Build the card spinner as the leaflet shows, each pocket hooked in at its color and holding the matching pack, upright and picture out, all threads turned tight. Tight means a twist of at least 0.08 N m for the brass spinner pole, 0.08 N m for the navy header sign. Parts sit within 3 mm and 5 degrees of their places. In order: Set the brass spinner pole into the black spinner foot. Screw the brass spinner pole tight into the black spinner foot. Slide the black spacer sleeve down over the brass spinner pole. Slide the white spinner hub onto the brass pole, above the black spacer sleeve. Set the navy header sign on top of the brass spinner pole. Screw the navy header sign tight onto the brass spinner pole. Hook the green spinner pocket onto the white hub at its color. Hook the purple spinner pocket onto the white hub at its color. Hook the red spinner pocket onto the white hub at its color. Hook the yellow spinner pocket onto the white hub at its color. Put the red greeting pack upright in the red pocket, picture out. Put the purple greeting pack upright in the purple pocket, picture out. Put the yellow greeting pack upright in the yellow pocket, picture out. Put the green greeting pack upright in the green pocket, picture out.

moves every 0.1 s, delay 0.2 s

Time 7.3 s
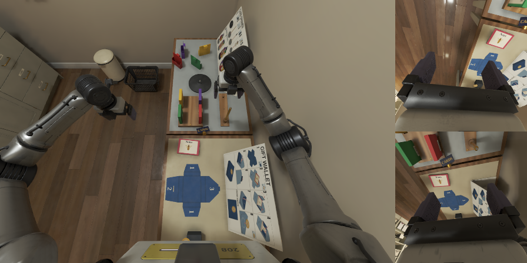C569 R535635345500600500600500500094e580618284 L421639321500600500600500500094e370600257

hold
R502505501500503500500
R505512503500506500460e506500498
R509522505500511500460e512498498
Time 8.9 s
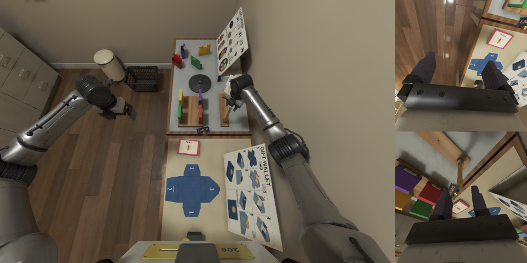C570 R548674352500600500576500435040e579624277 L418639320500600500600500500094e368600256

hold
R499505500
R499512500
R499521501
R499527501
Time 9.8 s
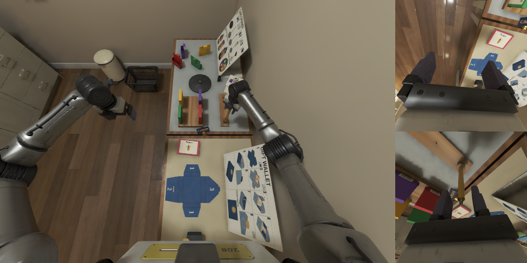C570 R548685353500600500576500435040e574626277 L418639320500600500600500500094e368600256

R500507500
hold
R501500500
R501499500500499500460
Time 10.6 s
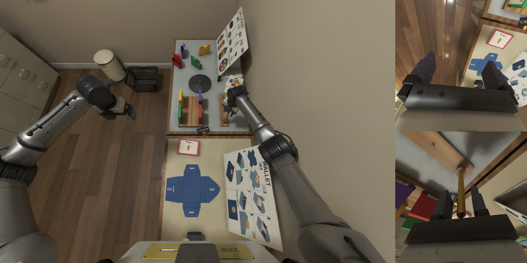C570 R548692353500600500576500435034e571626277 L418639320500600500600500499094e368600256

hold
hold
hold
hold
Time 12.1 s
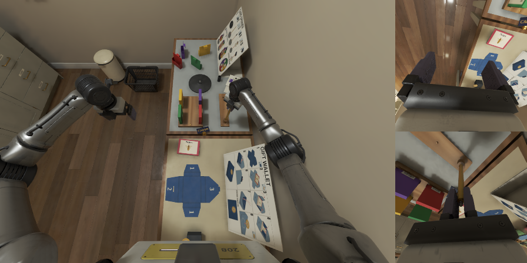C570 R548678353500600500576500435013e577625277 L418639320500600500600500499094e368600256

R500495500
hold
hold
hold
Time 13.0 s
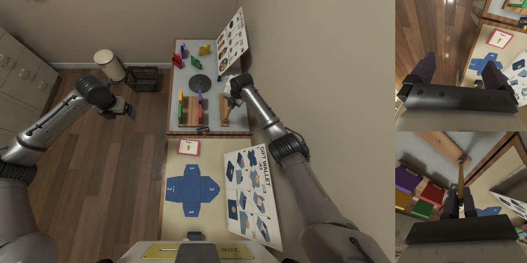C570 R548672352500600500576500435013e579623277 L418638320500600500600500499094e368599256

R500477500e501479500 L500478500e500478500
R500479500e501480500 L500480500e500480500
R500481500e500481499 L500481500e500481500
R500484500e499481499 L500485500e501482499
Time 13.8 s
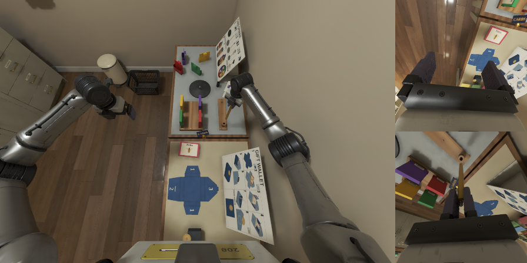C569 R545669357500600500577500436013e577619281 L416635322500600500600500501094e366596258

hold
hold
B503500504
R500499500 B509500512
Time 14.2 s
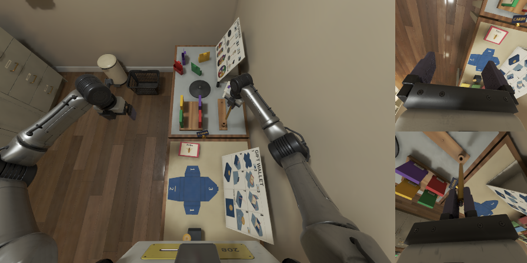C569 R545670356500600500577500436013e577620281 L416636322500600500600500501094e366596258

B517500523
B525500532
B531499541
B538497550
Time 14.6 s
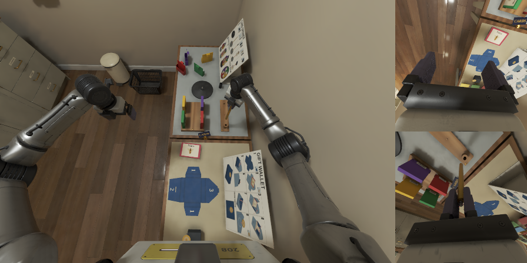C570 R547672354500600500577500436013e579623280 L418638320500600500600500501094e368599256

B545495558
B551493565
B556491572
B561487577
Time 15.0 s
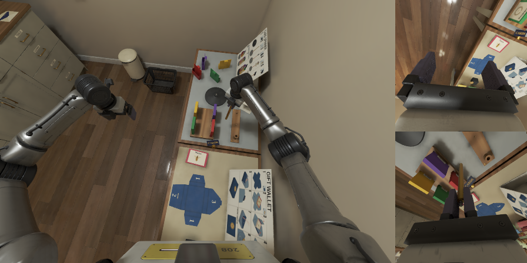C570 R544671355500600500578500438013e578622281 L416637317500600500600500503094e367598252

B564482580
B566477583
B565473585
B564469585
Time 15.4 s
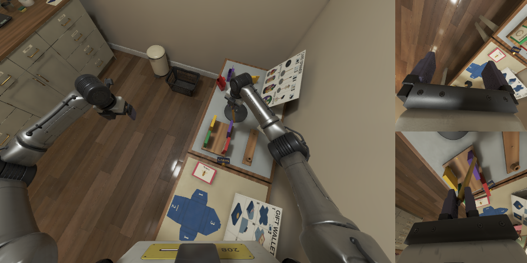C569 R549673357502600498578497437016e582623284 L420639320500600500600500503094e372600255

R501500499501500501500 B561466584
R500499500 B557463582
B553461580
B547461575
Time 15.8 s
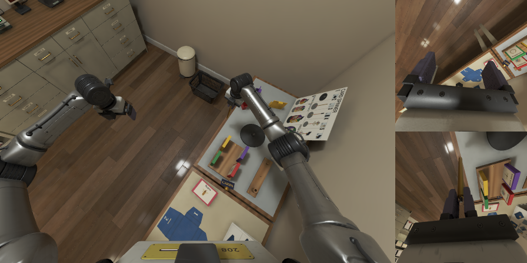C569 R543674358500600500579500438013e578624284 L415640320500600500600500504094e367601254

B541461570
B534463563
B529467556
B523472548
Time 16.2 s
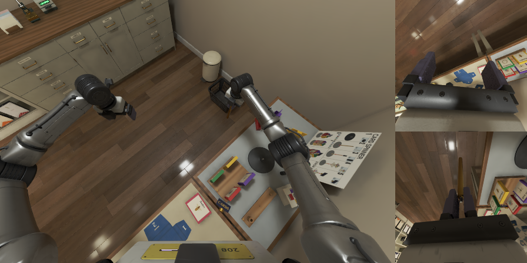C569 R545671357500600500578500438013e579622282 L417637319500600500600500503094e368599253

B517476540
R500500499 B512481531
B509487521
B505493511
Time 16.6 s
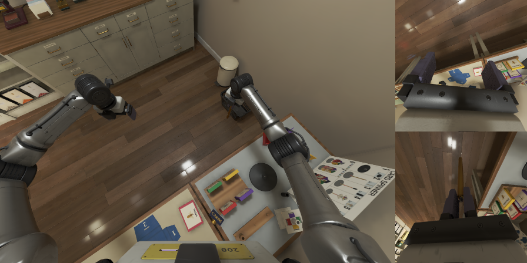C569 R549669356500600500577500436013e582620281 L420635321500600500600500501094e371596256

hold
hold
hold
hold
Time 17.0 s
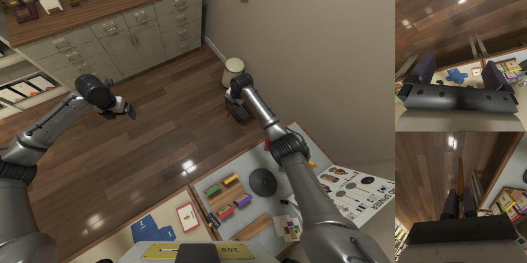C568 R548671355500600500576500435013e579621279 L419637323500600500600500499094e368598259

hold
R501500499500499500500
R503501495500494500500
R506502489500487500500
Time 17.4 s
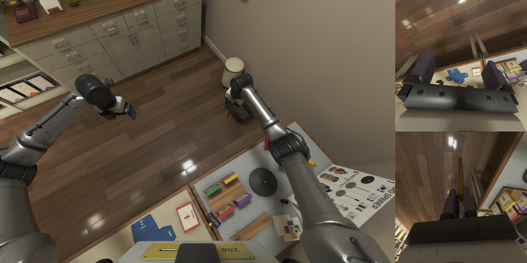C568 R548671355500600500576500435013e579622279 L419637323500600500600500499094e368598259

R512504480500476500500
R518506471500465500500
R523509463500456500500
R526510458500449500500
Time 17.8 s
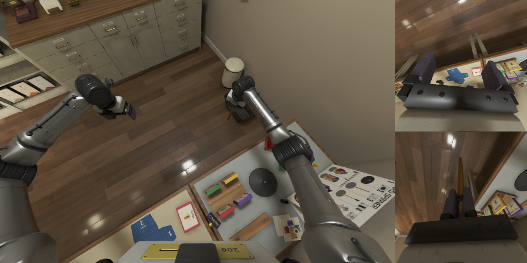C568 R551672350500600500586500450013e585623276 L419637323500600500600500499094e368598259

R527511456499446500500
R527510455499446499500
R526510456500446500500e545487472
R526510456500446500500
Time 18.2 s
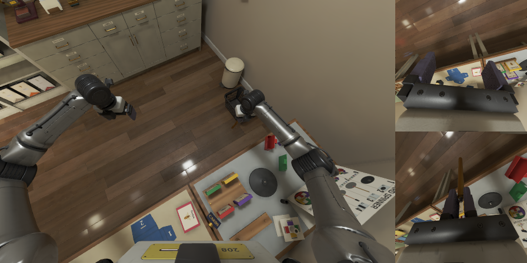C568 R560676333500600500599500517013e603625264 L419637323500600500600500499094e368598259

R528510456500446500500
R527510456500446500500
R527510455499446500500
R527510456500446499500
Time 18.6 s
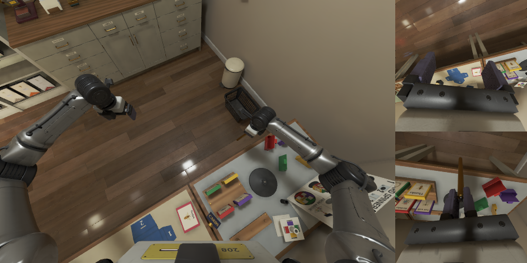C568 R571680315500600500559500581013e620619251 L419637323500600500600500499094e368598259

R527510456500446500500
R527510456500446500500
R526510456499446500500
R526510456500445500500
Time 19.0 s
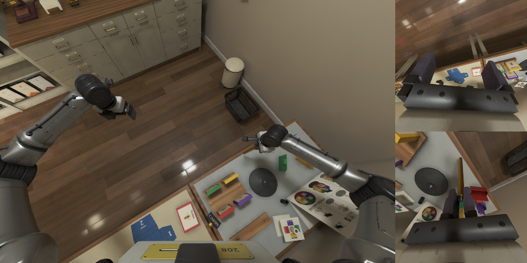C568 R582684296500600500485500599013e633610239 L419637323500600500600500499094e368598259

R527510456500445500500
R527510456500446500500
R526510456500447500500
R525510457500448500500
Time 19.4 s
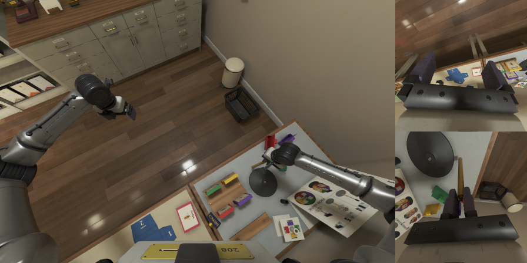C568 R593689278500600500420500560013e642600228 L419637323500600500600500499094e368598259

R523510463499454500500
R519510470499463500500
R512508481500475500500
R506510486500486499500
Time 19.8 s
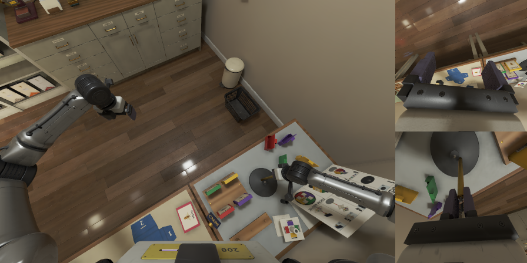C568 R603693260500600500400500492013e647591220 L419637323500600500600500499094e368598259

R502510492499494499500
hold
hold
hold
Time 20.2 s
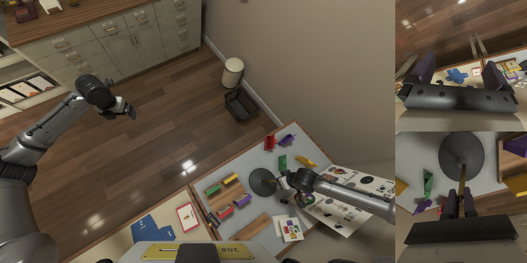C568 R606694255499600500405499467013e648587218 L419637323500600500600500499094e368598259

R497512500499500495500
R495514501497500491500
R495515501
R498515500499501496500
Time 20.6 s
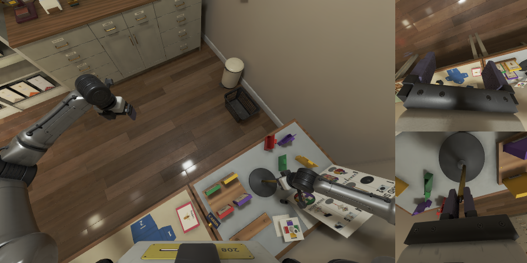C568 R606694254501600499406501467013e647588218 L419637323500600500600500499094e368598259

hold
R501512499
R501513499
R502513499
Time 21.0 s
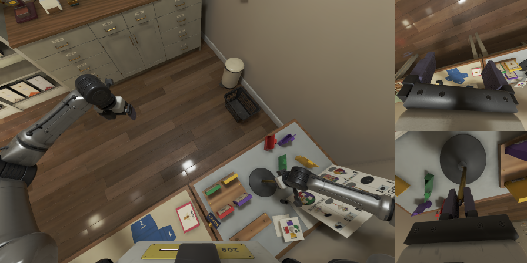C568 R605696255505600497406504466014e646591220 L419637323500600500600500499094e368598259

R503514499
R502515499
R501516498
hold
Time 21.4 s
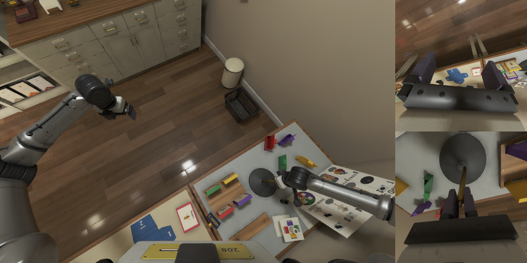C568 R605696255505600497406503466014e646592220 L419637323500600500600500499094e368598259

hold
R501513497501501498500
R502510497501501500500
R502507498501501501500
R503503499501500501500
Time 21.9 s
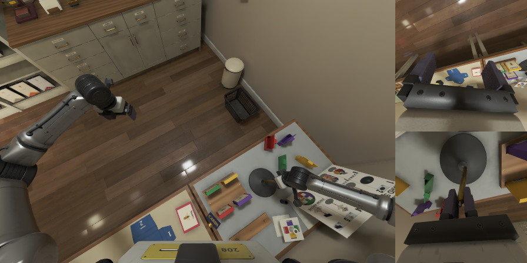C568 R605696255505600497406504466014e646592220 L419637323500600500600500499094e368598259

R503500499501500501500
R504498500
R503498501500501499500
R502498502
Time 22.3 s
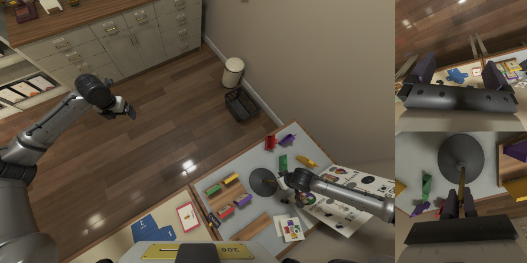C568 R605696254500600498406500466013e647590219 L418637323500600500600500499094e368598259

hold
hold
hold
hold
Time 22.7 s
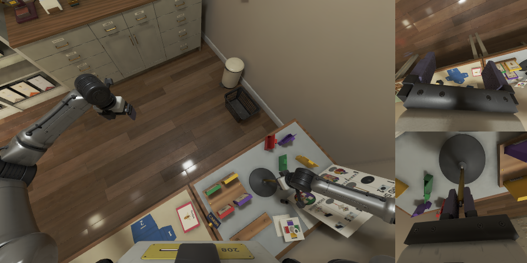C568 R606696254501600498406501467013e647589218 L419637323500600500600500499094e368598259

R499498501497500498500
R498497501495500497500
R498499501496500497500
R499502500498500499500
R500503499
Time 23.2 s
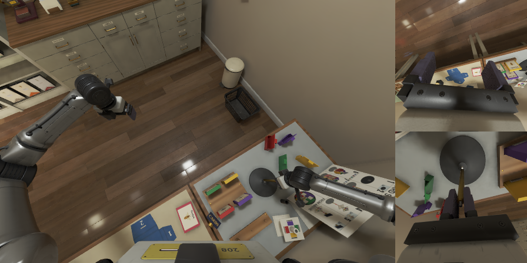C568 R606695255504600495406502466013e647590219 L419637323500600500600500499094e368598259

R500502499499500500500
R500502499
R500503500
R500504500
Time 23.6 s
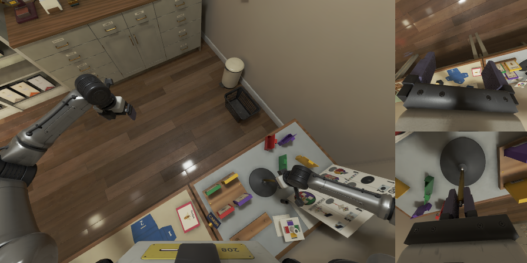C568 R606696255504600493406502466013e646591220 L419637323500600500600500499094e368598259

R500504500
R500505499
hold
R499505499
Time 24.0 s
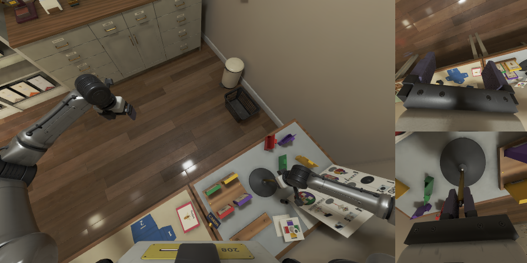C568 R606697255504600493406502466013e646592220 L419637323500600500600500499094e368598259

hold
R499504499
R500501499
R500497499
R500495497
R500495495
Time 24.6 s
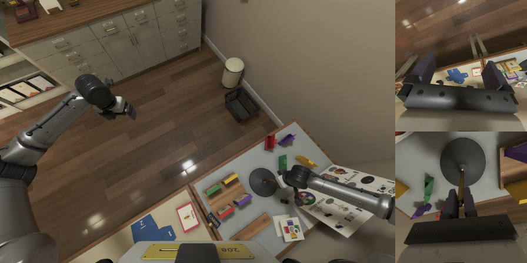C568 R606696254505600493406502466013e646592220 L419637323500600500600500499094e368598259

R500499495
R500502497
hold
R500501500
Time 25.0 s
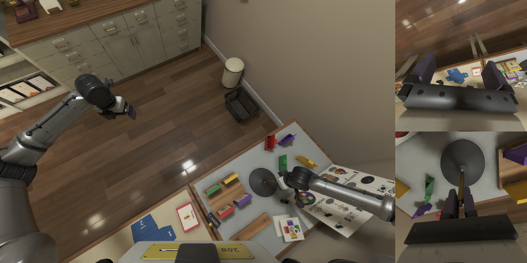C568 R606695253505600493406502466013e647590219 L419637323500600500600500499094e368598259

R501502500
R501504500
R500505500
R500504500
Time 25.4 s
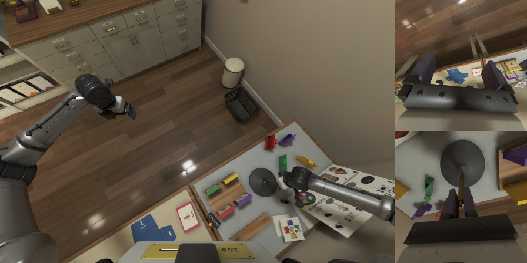C568 R606696253504600493406502466013e647591220 L419637323500600500600500499094e368598259

hold
hold
R499501499
R499497500
R500495501
